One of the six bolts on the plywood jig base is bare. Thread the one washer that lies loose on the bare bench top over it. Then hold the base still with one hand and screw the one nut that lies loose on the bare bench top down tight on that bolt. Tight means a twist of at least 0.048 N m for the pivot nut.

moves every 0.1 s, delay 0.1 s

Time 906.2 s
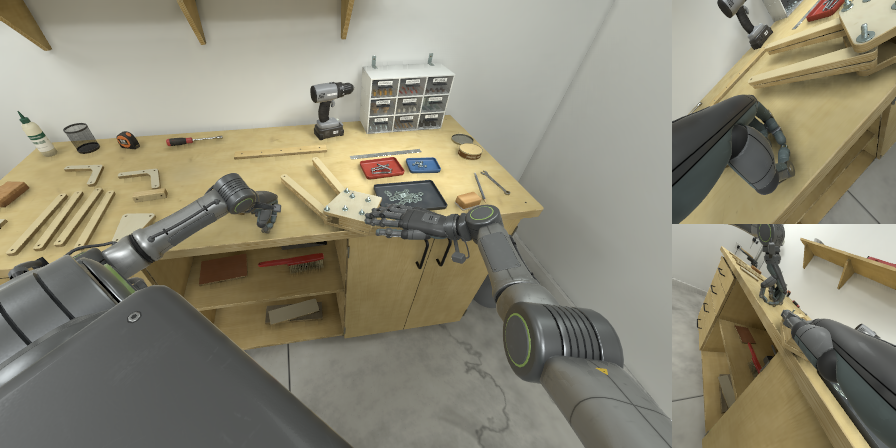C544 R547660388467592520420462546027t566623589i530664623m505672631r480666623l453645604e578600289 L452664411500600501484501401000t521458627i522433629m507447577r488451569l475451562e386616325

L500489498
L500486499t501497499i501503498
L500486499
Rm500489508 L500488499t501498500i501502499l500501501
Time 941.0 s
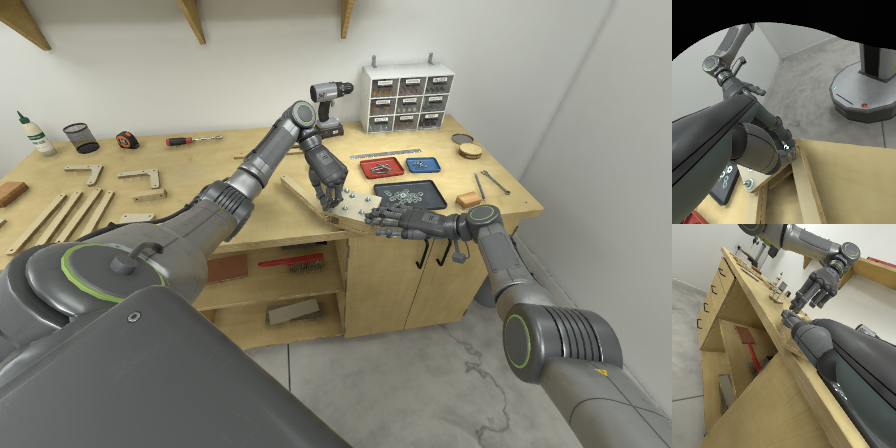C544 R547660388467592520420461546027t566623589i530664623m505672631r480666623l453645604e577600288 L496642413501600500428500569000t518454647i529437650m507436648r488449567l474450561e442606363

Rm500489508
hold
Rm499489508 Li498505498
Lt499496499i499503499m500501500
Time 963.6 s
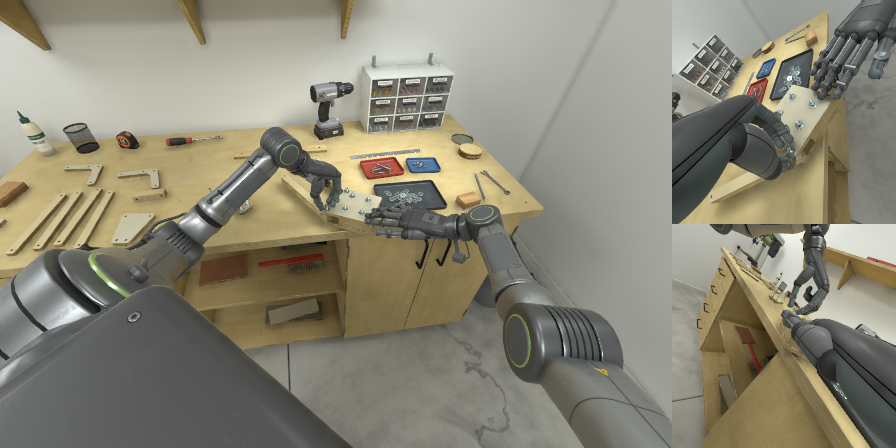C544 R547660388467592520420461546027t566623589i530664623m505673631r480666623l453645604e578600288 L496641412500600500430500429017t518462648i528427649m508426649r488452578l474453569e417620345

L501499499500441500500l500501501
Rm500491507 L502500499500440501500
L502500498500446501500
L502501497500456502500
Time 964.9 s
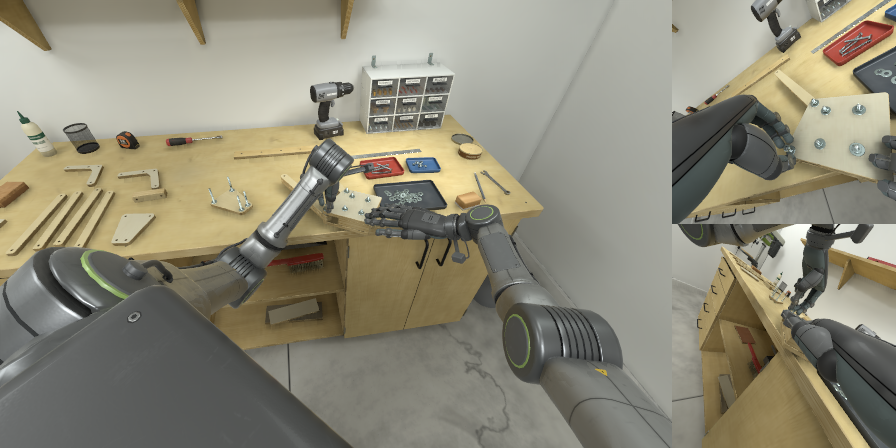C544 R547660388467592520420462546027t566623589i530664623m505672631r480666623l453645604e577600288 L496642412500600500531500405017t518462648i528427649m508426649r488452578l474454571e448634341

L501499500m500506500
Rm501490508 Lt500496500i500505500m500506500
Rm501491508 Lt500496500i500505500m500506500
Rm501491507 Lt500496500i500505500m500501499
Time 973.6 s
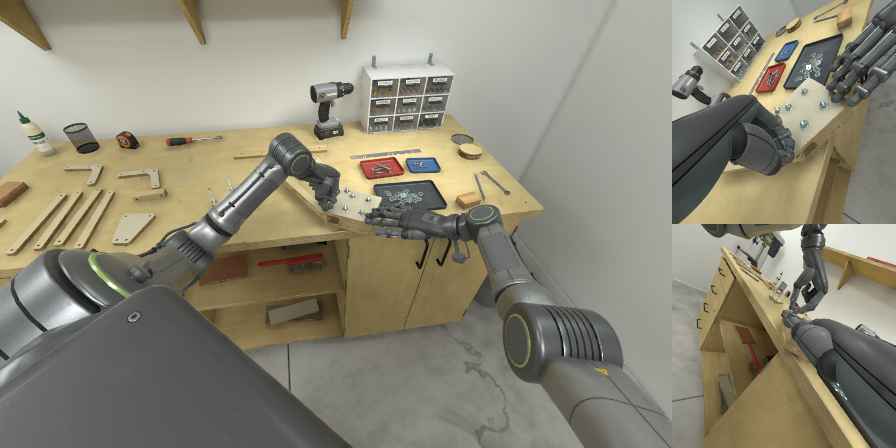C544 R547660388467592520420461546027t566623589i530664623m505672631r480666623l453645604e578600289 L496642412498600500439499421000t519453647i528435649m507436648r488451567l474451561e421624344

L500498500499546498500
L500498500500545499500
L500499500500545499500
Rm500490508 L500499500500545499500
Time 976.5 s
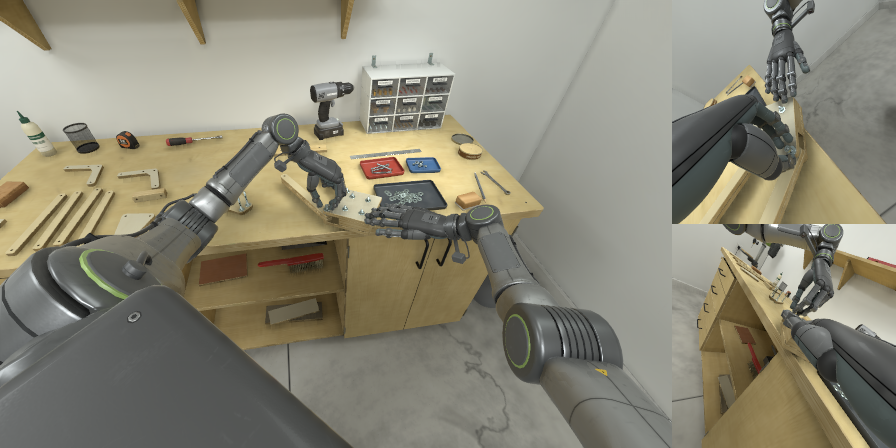C544 R547660388467592520420461546027t566623589i530664623m504672631r480666623l453645604e578600288 L496642413499600500400499496018t518462648i528426649m507427649r488452574l474453566e421613353

Rm501492507 L501499498501455499500
Rm501493507 L501499498501455499500r500500502l500499501
Rm502492507 L501499498501454499500r500500502l500499501
Rm501490508 L501498498501452499500l500499501
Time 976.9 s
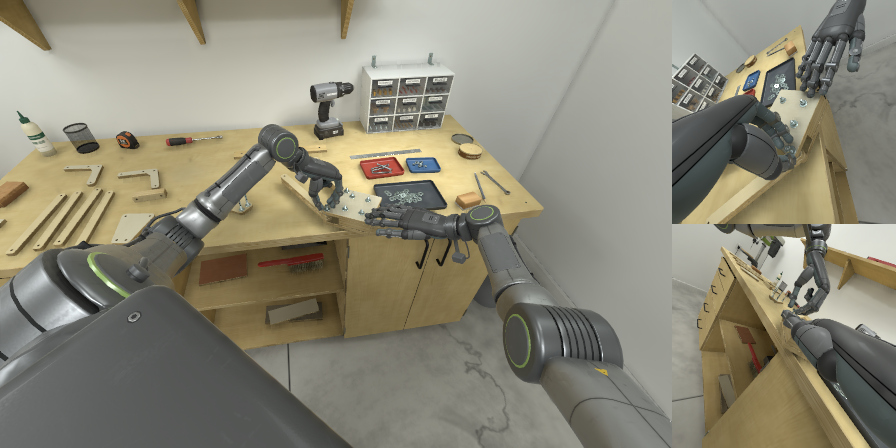C544 R547660388467592520420462546028t566623589i530664623m505673631r480666623l453645604e578600288 L496642412499600500417499445017t518462648i528427649m507427649r488453577l475454570e416618347

Rm501491507 L501499498500447500500
Rm500491507 L501499499500443500500
Rm500492506 L502499499500441501500
Rm499492506 L502500498500443501500
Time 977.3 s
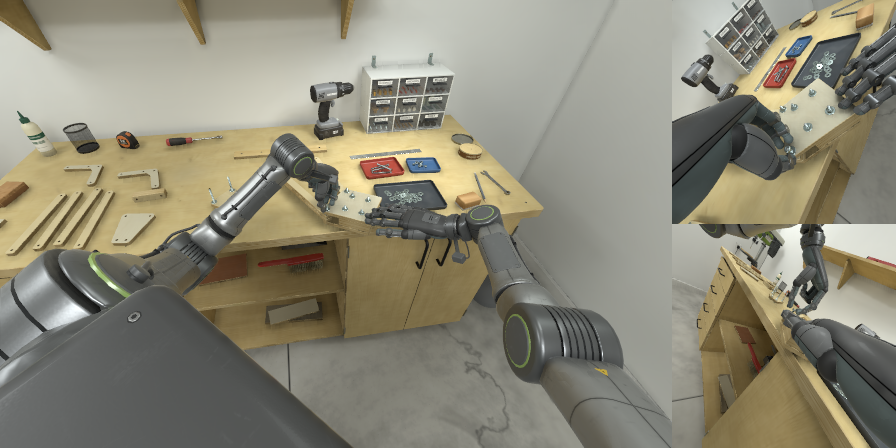C544 R547660388467592520420461546027t566623589i530664623m505673631r480666623l453645604e578600289 L496642412501600500464500407017t518462648i528427649m507427649r488453579l474453571e424627343

L502501498500451501500
Rm499490507 L501501497500463502500
Rm499489508 L501501497500479502500
hold
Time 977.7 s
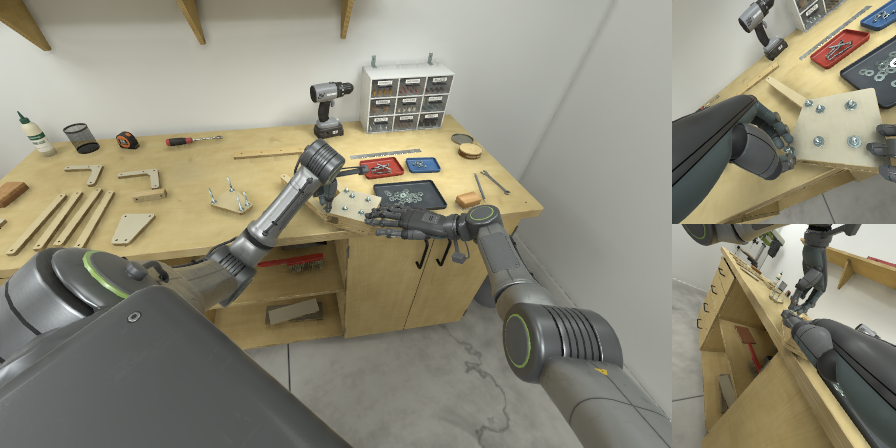C544 R547660388467592520420462546027t566623589i530664623m505673630r480666623l453645604e577600288 L496642412501600500526500404017t518462648i528427649m507427649r488453579l474453571e446634341

Rm499490508 L500500498
Rm499491507
Rm499492507
Rm500492507
Rm500492507
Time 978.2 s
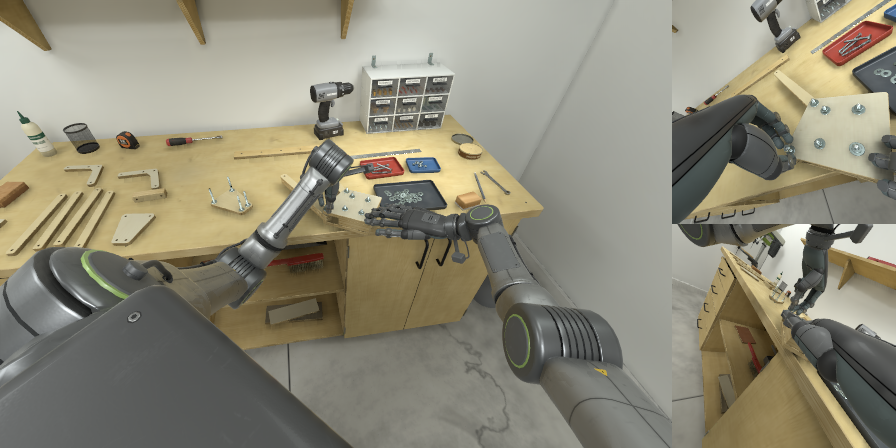C544 R547660388467592520420462546027t566623589i530664623m505673630r480666623l453645604e577600288 L496642412500600500530500405017t518462648i528427649m507427649r488453579l474453571e448634341

Rm501491508 Lt500498500i500502500m501502500
Rm501490508 L500499500t500495500i500504500m501504500
Rm501489508 Li500505500
Rm500490508 Lt499496500i500505500m500504500
Rm500489508 Lt499496500i500505500m500504500
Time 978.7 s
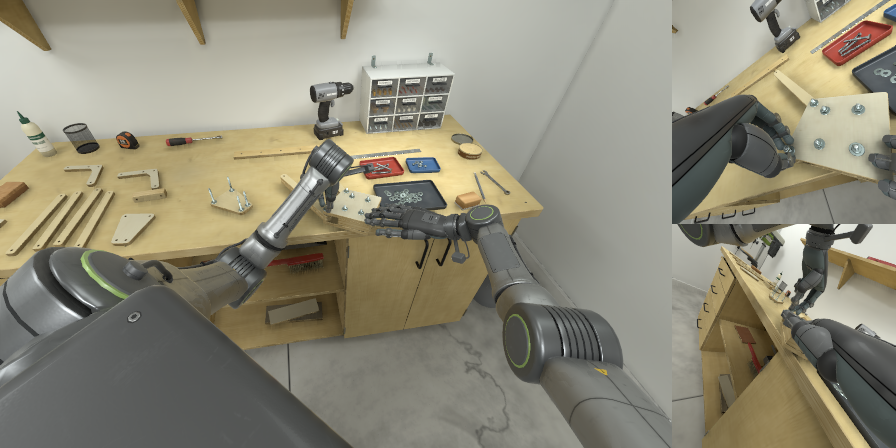C544 R547660388467592520420462546027t566623589i530664623m505673631r480666623l453645604e577600289 L496642412500600500530500405009t518458648i528431649m508431649r488453579l474453571e448634341

Lt500496500i500505500m500504500
Rm499489508 Lt500499500i500502500m499500500
Lt501495498i499502499m499502499r500500499
Lt501490496i499504498m499504498r500500497l501500497
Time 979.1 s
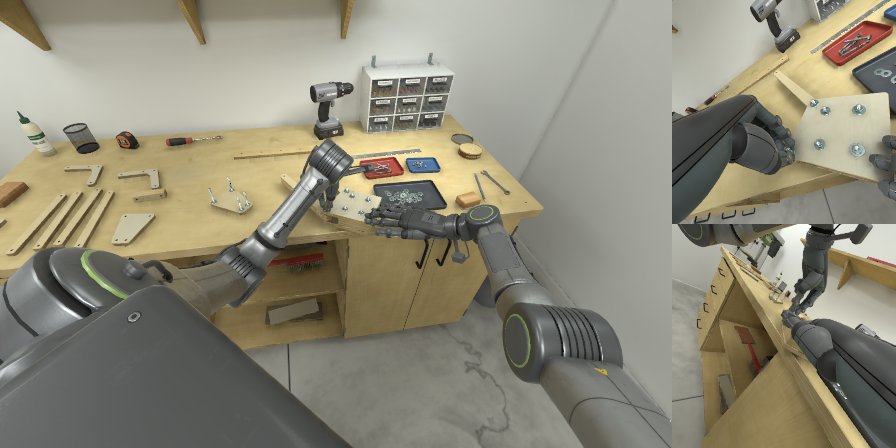C544 R547660388467592520420461546027t566623589i530664623m505672631r480666623l453645604e577600289 L496642412500600500530500405005t518457649i528434650m507433649r488453579l474453571e448634341

Lr500500496
Lm500504498l501499497
L500498499500501500500r500500496l501499497
Rm500490508 L500498499500505500500l501499497
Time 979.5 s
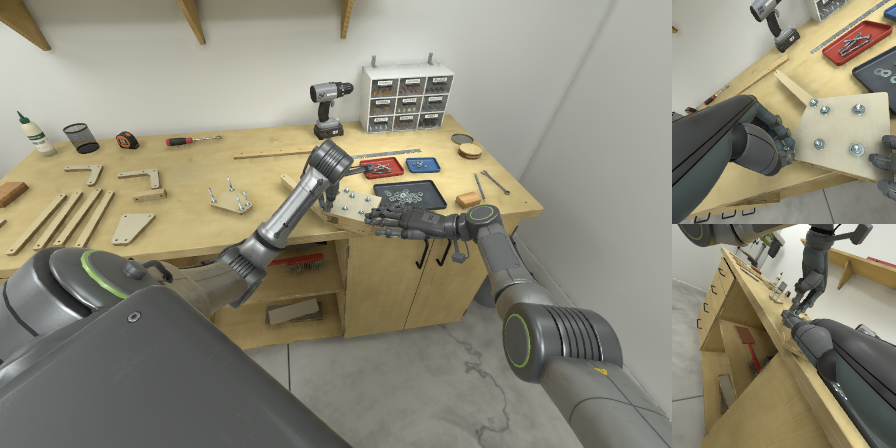C544 R547660388467592520420461546027t566623589i530664623m505672631r480666623l453645604e577600289 L496642412500600500530500405003t518455647i528435649m507434649r488453575l475453567e448634341

L500498499500514500500t500492498r500500497l500500497
L500498499500525500500r500499497l500500497
L499499499500538500500t500490497i499504498m500504498r500499497
L498499499500547500500t500488496i499504498m500505498r500499497l500499498
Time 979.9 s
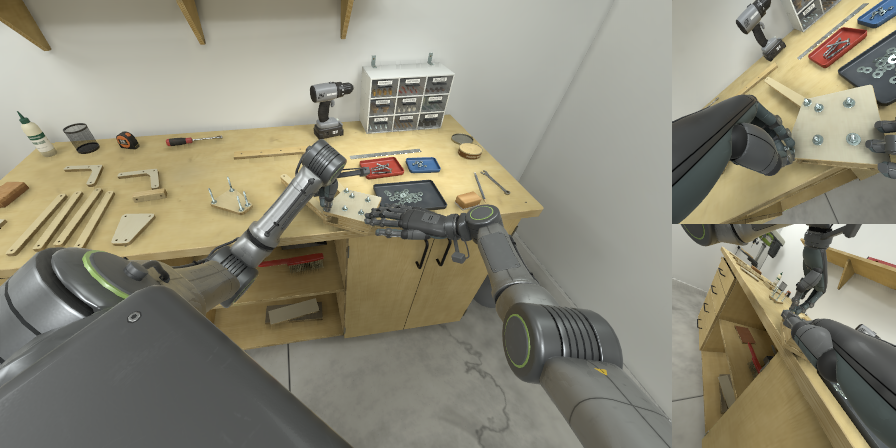C544 R547660388467592520420461546027t566623589i530664623m505672631r480666623l453645604e577600289 L496642412499600500511500401003t518455648i528436649m507434648r488452570l475452563e443634341

Rm500489508 L498499499500552499500t500487496i499504499l500499498
L499498499500553499500r500499498
Rm501489508 L499498499500552499500i499505498l500499499
Rm501490508 L500498500500551498500r499498499
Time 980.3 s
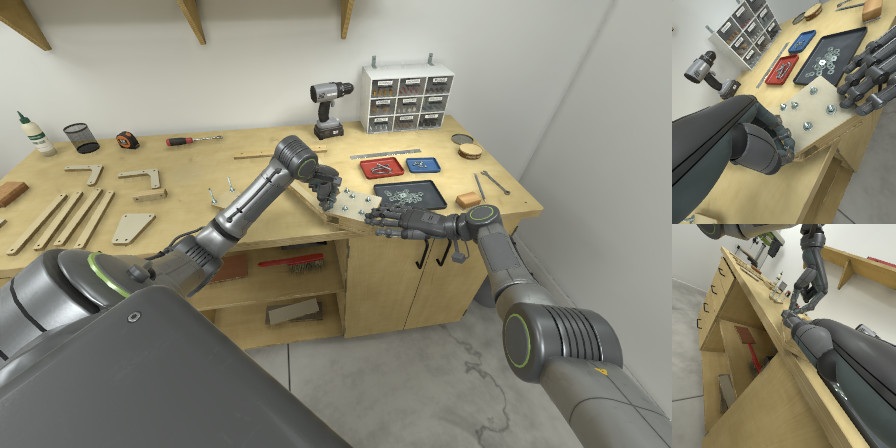C544 R547660388467592520420462546027t566623589i530664623m505672631r480666623l453645604e578600289 L496643412498600500452499412000t519454647i528436649m507436648r489451568l474451561e425627343

Rm502491507 L500498500499548498500
L500498500499547498500
Rm501491507 L500498500500546499500
L500498500500545499500
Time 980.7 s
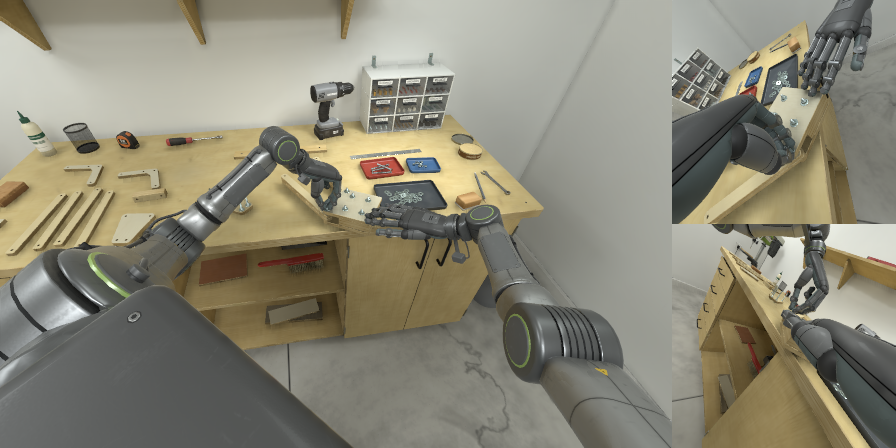C544 R547660388467592520420462546027t566623589i530664623m506672631r480666623l453645604e578600288 L496643412499600500412499453000t519454647i528436648m507436648r488450567l474450561e416618347

Rm500492507 L501498500500545499500
Rm499492507 L501498500499547499500
L501498500499549499500
Rm498490508 L501498499499551499500
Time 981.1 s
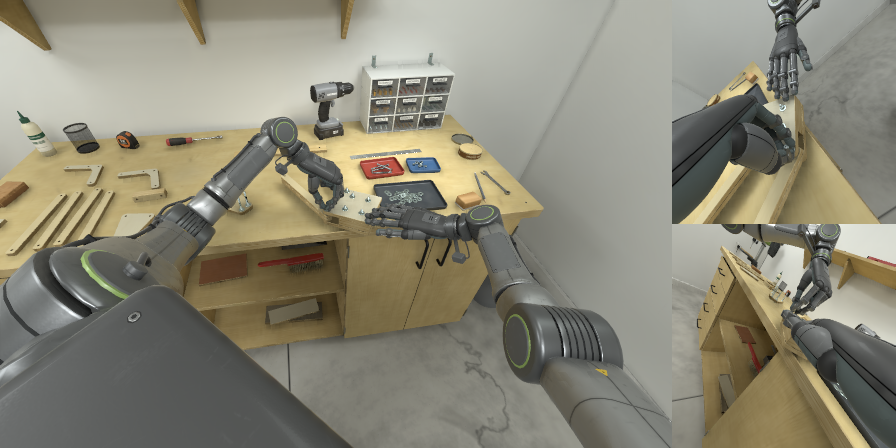C544 R547660388467592520420462546027t566623589i530664623m505673630r480666623l453645604e578600288 L496643413499600500400499506000t519453647i529436648m507436648r488450567l474450561e421613353

Rm498489508 L502498499500551500500
L502498499500545500500t498490496i498506498r500499499
Rm498489508 L502498498499536500500
Rm499489508 L502498498499522500500
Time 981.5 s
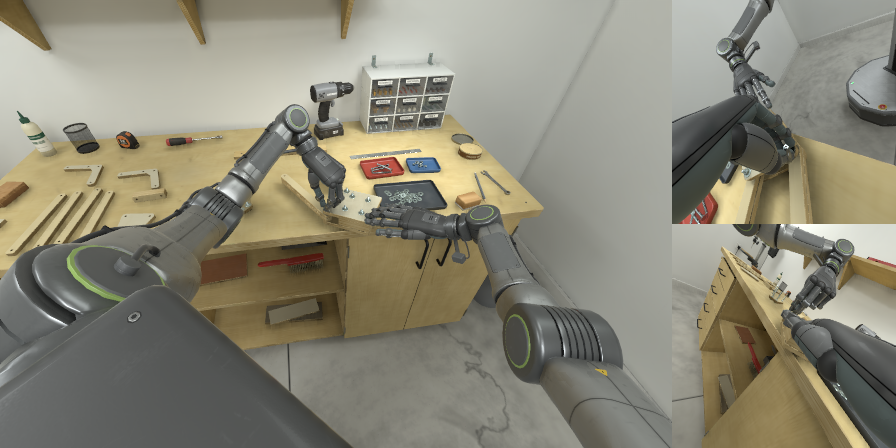C544 R547660388467592520420461546027t566623589i530664623m505672631r480666623l453645604e578600288 L496643413500600501419500559000t518453647i528435649m507436648r488449567l474450561e436608361

hold
Rm500490508
L501498498
Rm500491507
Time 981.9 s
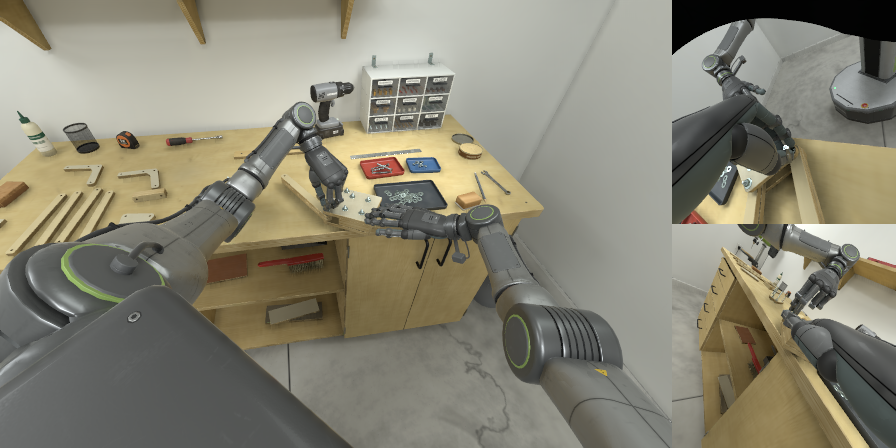C544 R547660388467592520420461546027t566623589i530664623m505672631r480666623l453645604e578600288 L496643413501600500428501569000t517454647i528436649m507436648r488449567l474450561e443606363

Lt500490497
Rm500491508 Lt500495498i499502499m500501499
Lt499500500i500499500m500499500
Rm500490508 L501497498500497500500t500501500
L501497498500494500500m500499500
Rm499491507 L500497498500487500500t500500499i500499500m500499500
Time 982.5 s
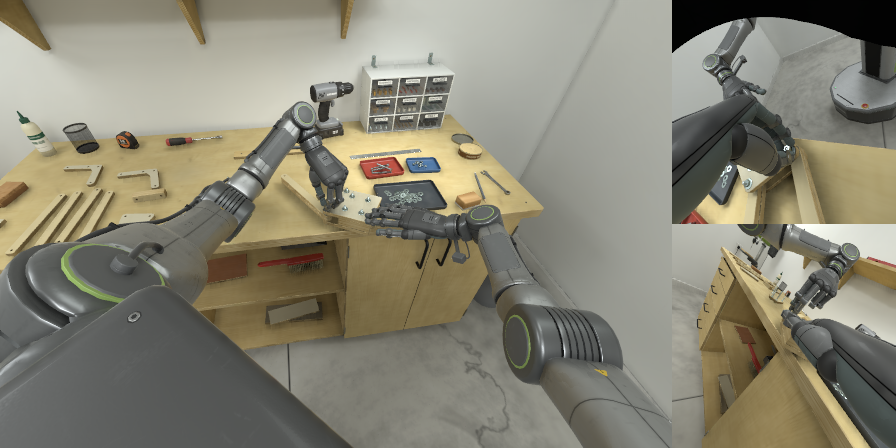C544 R547660388467592520420461546027t566623589i530664623m505673631r480666623l453645604e577600288 L496642413500600500426500567004t517457648i528434649m507434648r488449567l474450561e442606363

L500497498500478500500t500500499i500498500m500498500
L500498498501468500500t500504500i500494500m500495501r500501501l500500501
L499499498501459500500t501505500i500493500m500494501r500500504l501503503
Rm498491507 L499499498500453500500t501505500i500495500r500501504l501502506
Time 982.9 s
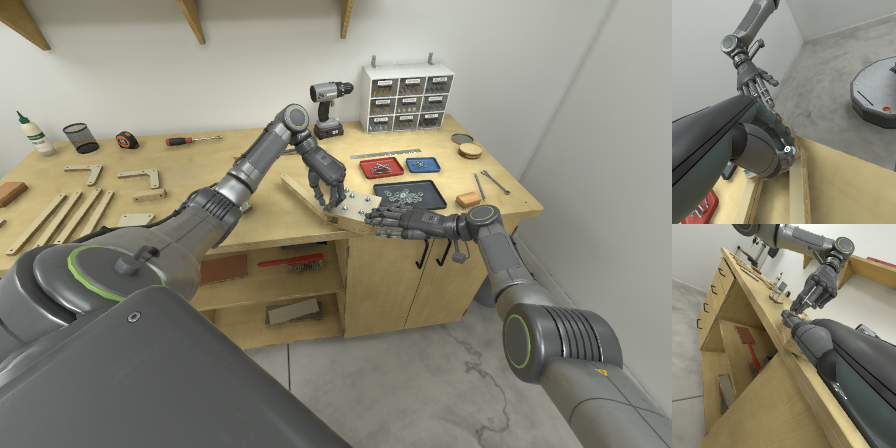C544 R547660388467592520420461546027t566623589i530664623m505673631r480666623l453645604e577600288 L496642413499600500411499545011t517459647i528430649m507431649r488450567l474451561e435608360

L499498498500452499500t501502500r500502508l500501504
L500498498500452499500m500499500l500500502
Rm499491507 L501499497501453499500t500500501r500501505l500500502
Rm500491507 L501499497501454499500
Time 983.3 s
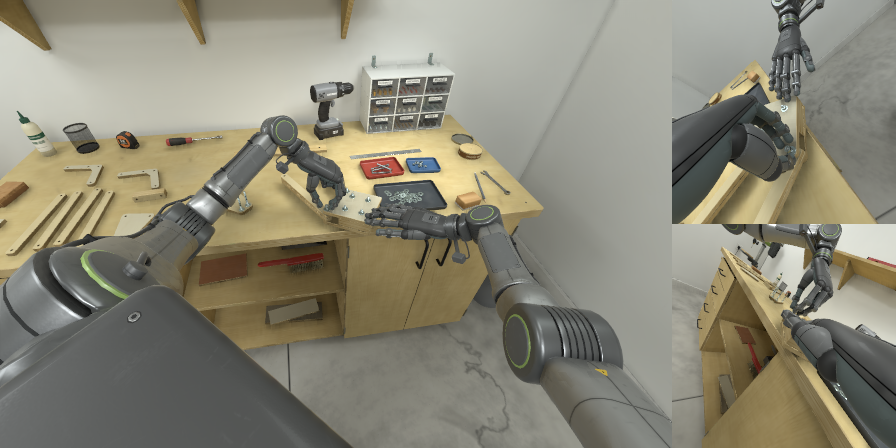C544 R547660388467592520420461546027t566623589i530664623m504673631r480666623l453645604e578600288 L496642413499600499401499489017t518462647i528427649m507427649r488452576l474453566e421613353

Rm501491507 L501499498501455499500r500500502l501500502
L501499498501455499500l501500502
Rm502490507 L501499498501455499500r500500501
L501499498501452500500l500500502
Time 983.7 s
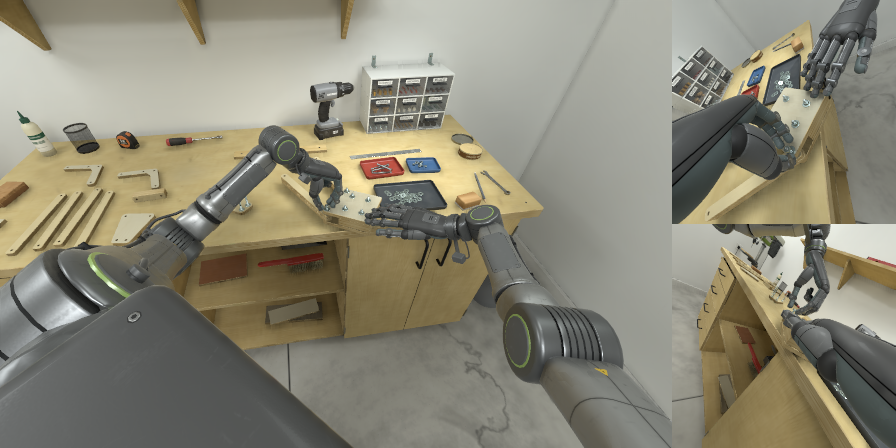C544 R547660388467592520420461546027t566623589i530664623m505673631r480666623l453645604e578600288 L496642412500600500421500439017t518462648i528427649m507427649r488452578l475453569e416618347

Rm502489508 L501499498500448500500
Rm501490508 L501499499500443500500l500501501
L502499499500440501500
Rm500491507 L502500498500443501500
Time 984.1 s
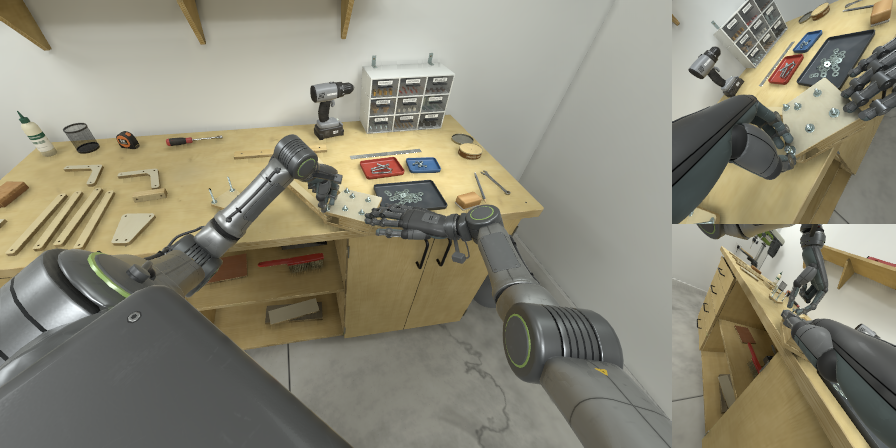C544 R547660388467592520420462546027t566623589i530664623m506672630r480666623l453645604e578600288 L496642412501600500472500404017t518462648i528427649m507427649r488452578l474453570e424627343

Rm499491507 L502500497500451501500
L501501497500463502500
Rm498491507 L501501498500479502500
L501500498500491502500
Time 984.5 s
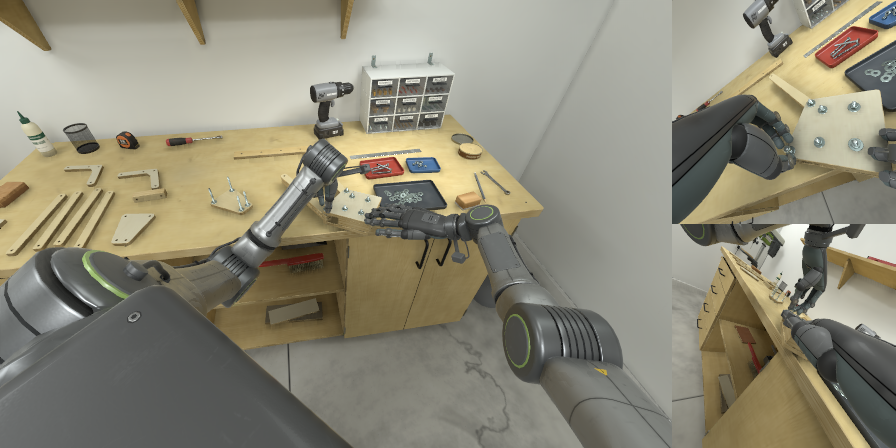C544 R547660388467592520420462546027t566623589i530664623m505673630r480666623l453645604e577600288 L496642412501600500527500404017t518462648i528427649m507427649r488452578l474454570e444634341

Rm498492507
hold
Rm499492507
Rm500490508 Lt500498500m500501500
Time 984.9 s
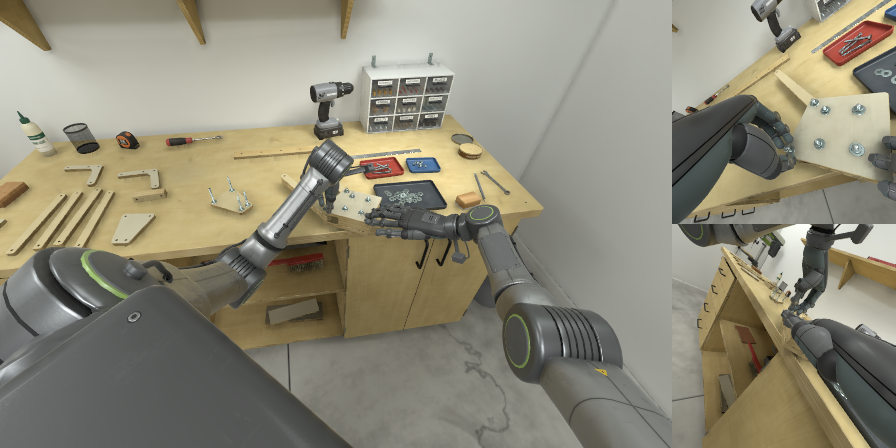C544 R547660388467592520420462546027t566623589i530664623m504673630r480666623l453645604e577600288 L496642412500600500531500405017t518462648i528427649m507427649r488452578l474454570e448634341

Rm500489509 Lt500495500i500503501m500504500
Rm501489509 Lt500494500m500505500
Lt500495500i500505500m500505500
Rm501490508 Lt500495500i500507500m500505500
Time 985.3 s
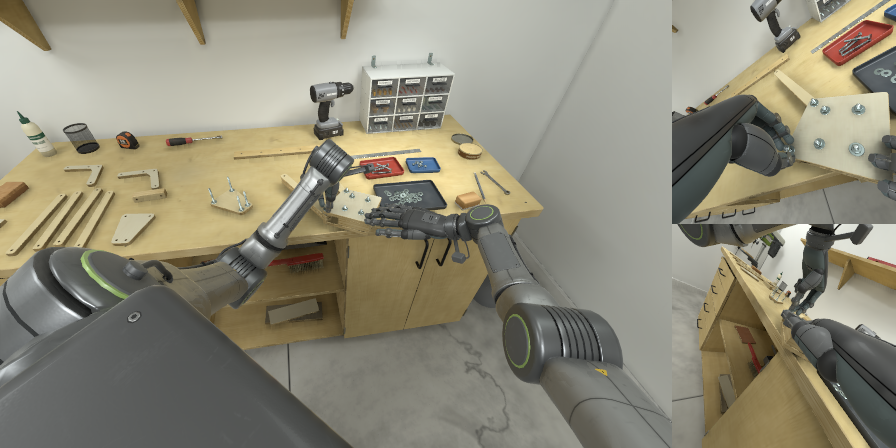C544 R547660388467592520420462546027t566623589i530664623m505673631r480666623l453645604e577600288 L496642412500600500531500405009t518457648i528429650m507431649r488452578l474454570e448634341

Rm501491507 L501499499t500495500i500506500m501500500
Lt500500499i500506500m500499500
Lt500495498i499503498m500504498
Rm500491506 L500499499t501491497i499503498m499507497r500500497l501499498
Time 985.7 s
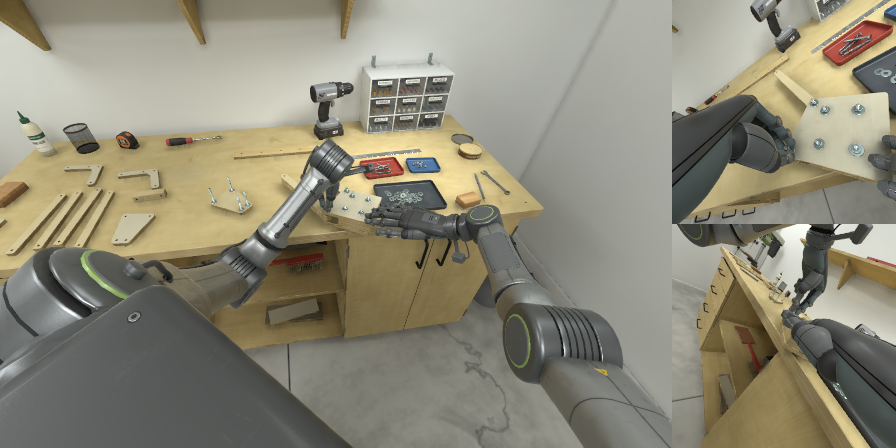C544 R547660388467592520420461546027t566623589i530664623m505673631r480666623l453645604e577600289 L496642412500600500531500405005t518456648i529435650m508431650r488452578l474454570e448634341

Rm499492506 Lt501489497i499503498m499508497l501499497
Rm499490507 Lm500506498r500500496
Rm498489508 Lr500500497l501499497
L500498499500502500500r500500497l501499497
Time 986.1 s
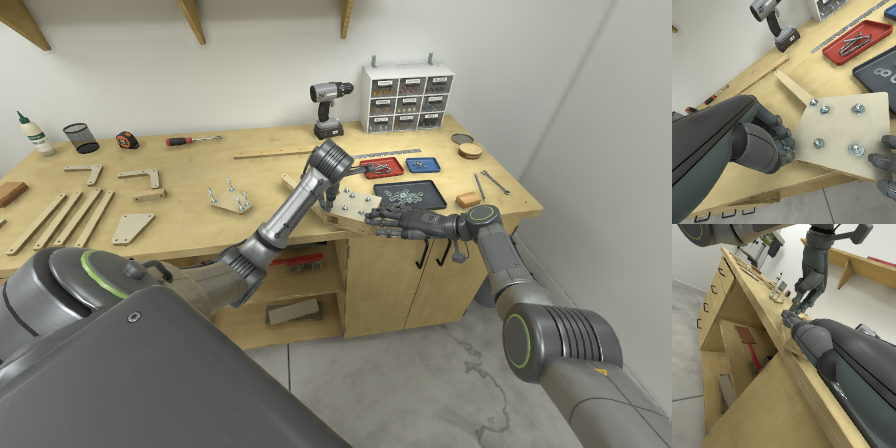C544 R547660388467592520420462546027t566623589i530664623m505673630r480666623l453645604e577600288 L496642412500600500531500405002t518454648i529435649m507433649r488452575l475453567e448634341

Rm499491507 L500499499500510500500r500500497
Rm499492507 L500499499500520500500m499506497r500499497l500500497
Rm500493506 L499499499500532500500
Rm500494506 L499499499500543500500t500488496i498504498m499507497r500499497l500500497
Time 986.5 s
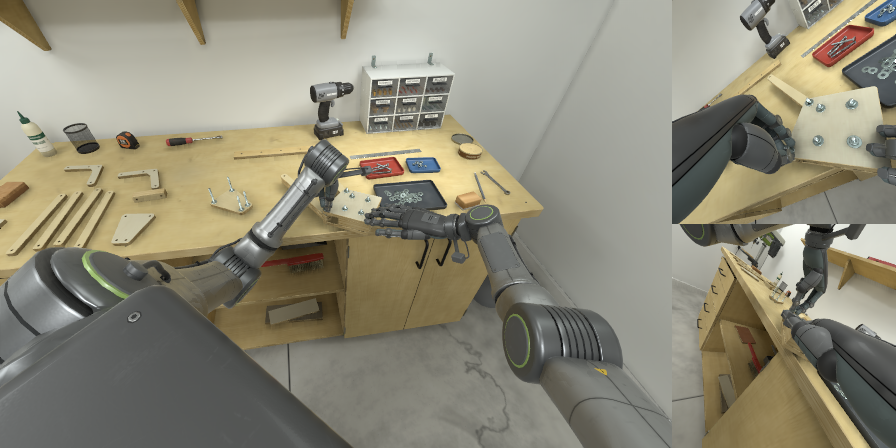C544 R547660388467592520420462546027t566623589i530664623m504673630r480666623l453645604e577600289 L496643412499600500516500401002t519454648i529435649m507433649r488451571l475452564e445634341

Rm501493507 L499499499500550499500t500487495r500499497l500499498
Rm501491507 L499499499500553499500t500486495i499504499l500499498
Rm502490508 L499498499500553499500r499499498l500499499
Rm501491507 L500498499500551498500t499488496i499506498r499499498
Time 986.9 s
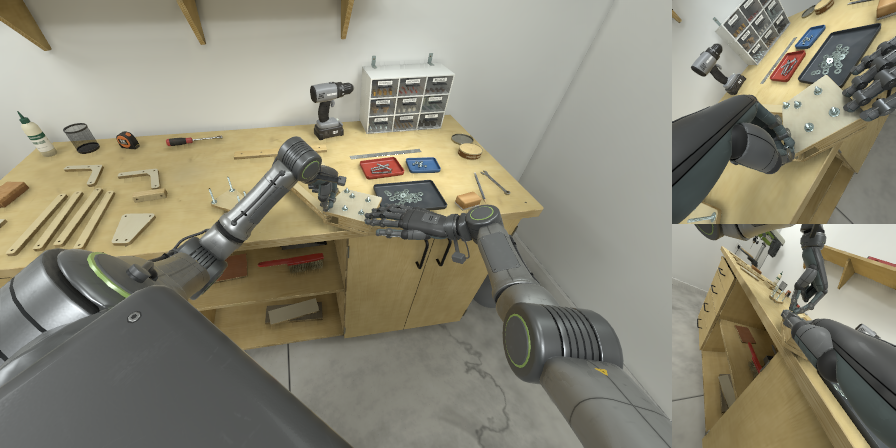C544 R547660388467592520420462546027t566623589i530664623m505673631r480666623l453645604e578600289 L496643412498600500459499409000t519453647i528435649m507436648r489450568l474451561e427628343

Rm501490508 L500498500499549498500r499498499
L500498500499547498500
Rm500489508 L500498500500546498500
L501498499500545499500
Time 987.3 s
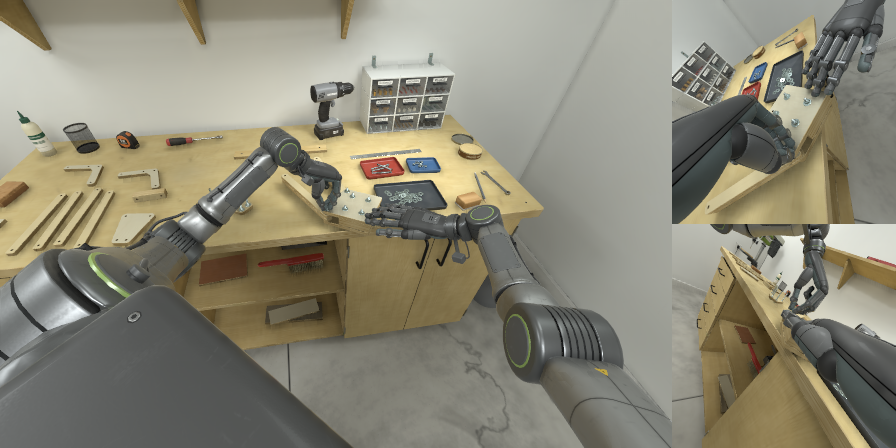C544 R547660388467592520420462546027t566623589i530664623m506673631r480666623l453645604e578600288 L496643412499600500415499447000t519453648i528436649m507436648r488449567l474451561e416619346

Rm499489508 L501498500500545499500
Rm499489508 L501498499500546499500
Rm498489508 L501498499500548499500
L502498499500550500500
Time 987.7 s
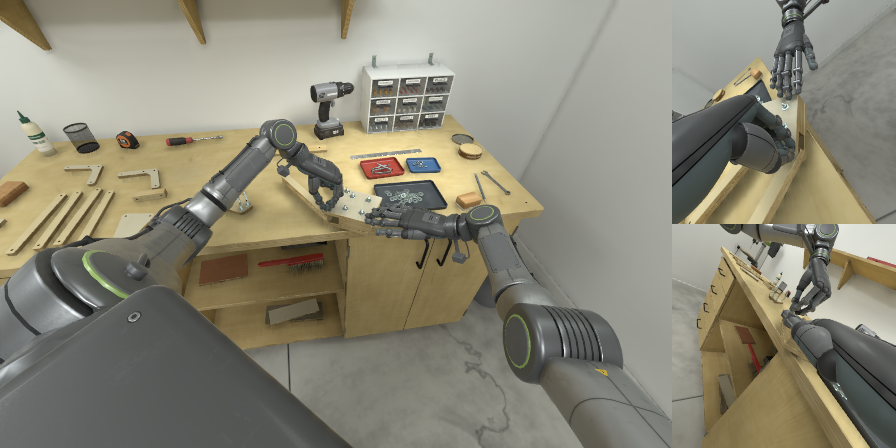C544 R547660388467592520420461546027t566623589i530664623m505672631r480666623l453645604e578600288 L496643413500600500400500499000t519453648i528436649m507436648r488449567l474451561e420614352

Rm499490508 L502499499500552500500
L502498499499548500500t498488495i499505498
Rm500491507 L502498498499541501500
Rm500490508 L502498498499528501500
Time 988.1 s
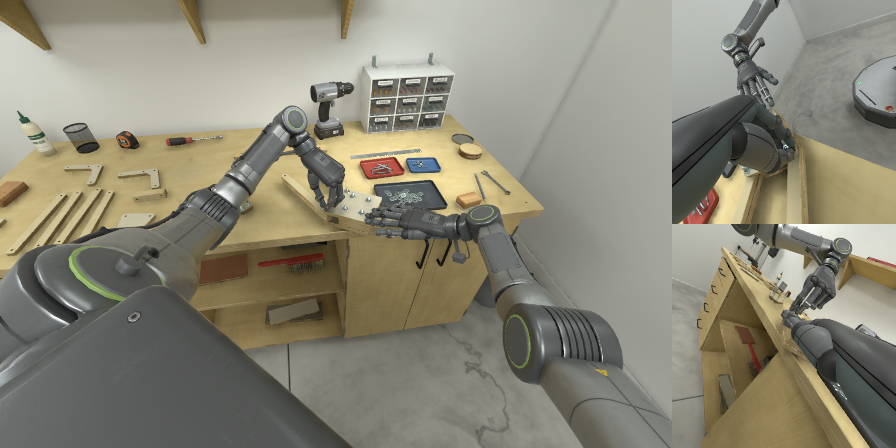C544 R547660388467592520420462546027t566623589i530664623m505672631r480666623l453645604e578600288 L496643413501600500416501555000t519453647i528436649m507436648r488449567l474451561e435609360

L502498498500515501500
L501498498500506501500
hold
Rm500489509
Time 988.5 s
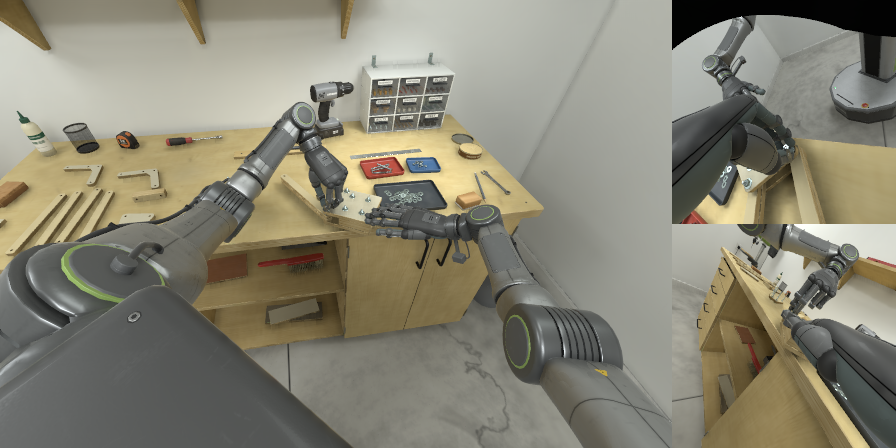C544 R547660388467592520420461546027t566623589i530664623m505672631r480666623l453645604e578600288 L496643413501600500428501570000t518453647i529436649m507436648r488449567l474451561e442606363

hold
Lt499491498i499503499m500502499
Rm499490508 L501498498500499501500t500498500i500501500m500501500
Rm499491507 L501498498500498501500t500500499i500499500m500499500
L501498498500495501500t500500499
Rm499492506 L501498498500491501500t500500499m500499499
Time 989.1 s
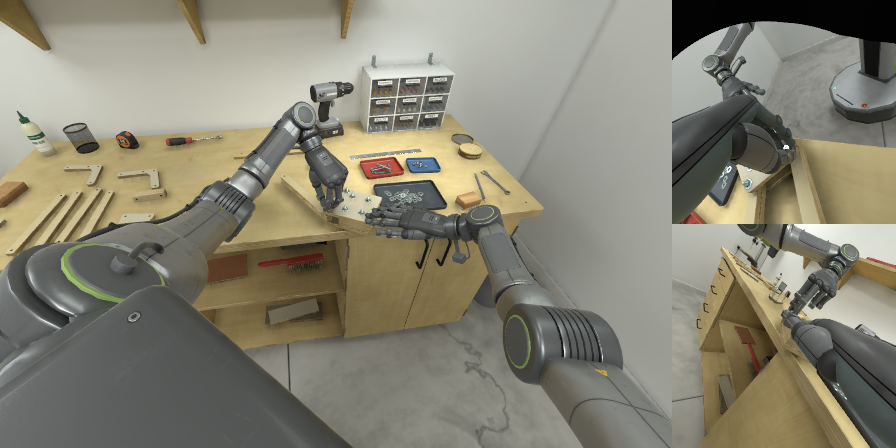C544 R547660388467592520420461546027t566623589i530664623m505672631r480666623l453645604e578600288 L496642413501600500428501569002t518455648i529435649m507436649r488449567l474451561e443606363

L500497498501482500500i500499500m500498500
L500497498501473500500t500502500i500496500m500496500
Rm499491507 L499498498500463500500t500505500i500492500m500493501r500501502l501502502
Rm499490508 L499498498500456500500t500507500i500492500r500503507l501503504
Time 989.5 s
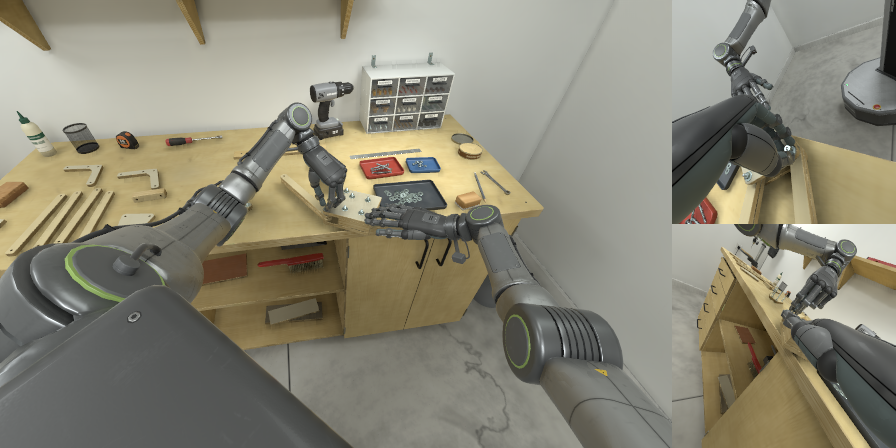C544 R547660388467592520420461546027t566623589i530664623m505673631r480666623l453645604e577600288 L496642413500600500416500555006t518457647i529433649m507433648r488449567l474451561e437608361

Rm500489508 L499499498500452499500t500504500i499496500r500502505l501502506
L500499497501452499500m501499500r501503505l500501504
Rm500489508 L500499497501453499500i500501500m501499500r500502504
Rm501490508 L501499497501454499500l500500502
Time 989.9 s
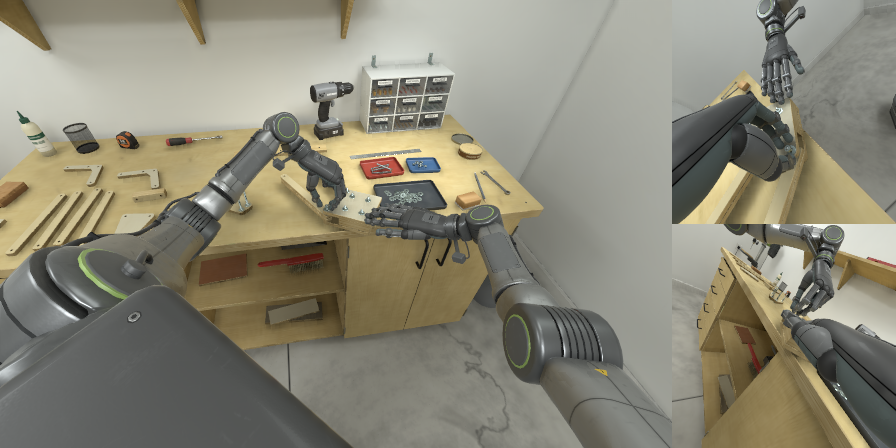C544 R547660388467592520420461546027t566623589i530664623m505672631r480666623l453645604e578600288 L496642413499600500400499503018t518462647i528426649m507428649r488452573l474453566e423612354

L501499498501455499500r500500502
L501499498501455499500r500499502l501500502
Rm501490508 L501499498500454499500l501500502
L501498498500454499500r500499502
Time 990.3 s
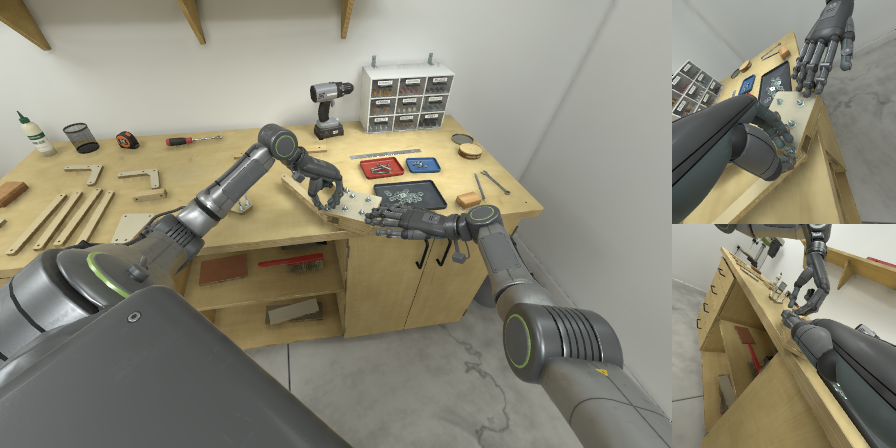C544 R547660388467592520420461546027t566623589i530664623m505672631r480666623l453645604e578600288 L496642412499600500413499451018t518462647i529427649m508427649r488453577l474454568e416617347

Rm501489508 L501499498500450500500l500500502
L501499499501445501500
L502499499501441501500
L502500499501440501500
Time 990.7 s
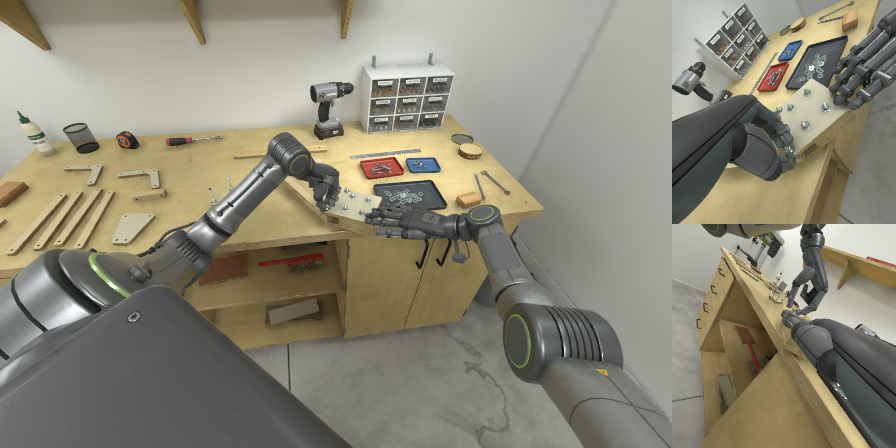C544 R547660388467592520420461546027t566623589i530664623m505672631r480666623l453645604e578600288 L496642412501600499455500410018t518462647i529427649m508427649r488452579l474454571e422625343

Rm501490508 L502500498500447501500
Rm500491508 L501501497500456501500
Rm500491507 L501500497500471501500
Rm499490508
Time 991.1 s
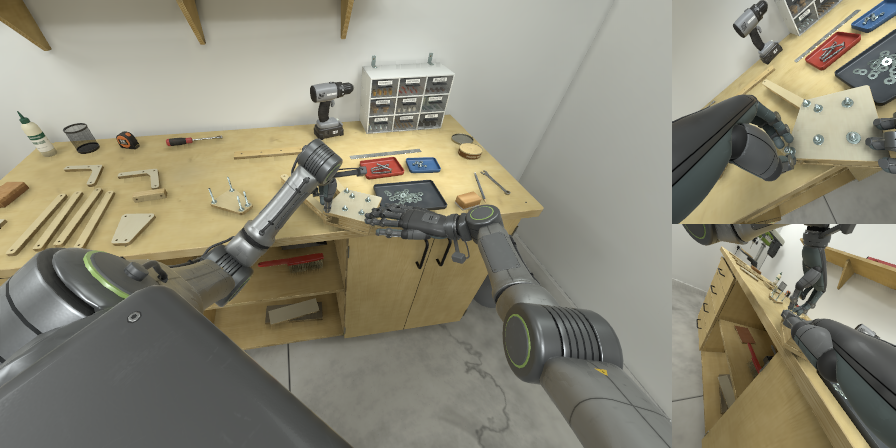C544 R547660388467592520420461546027t566623589i530664623m505672631r480666623l453645604e577600288 L496642413501600500518500402018t518462647i529427649m508427649r488452579l474454571e442633341

hold
Rm499489508
hold
hold
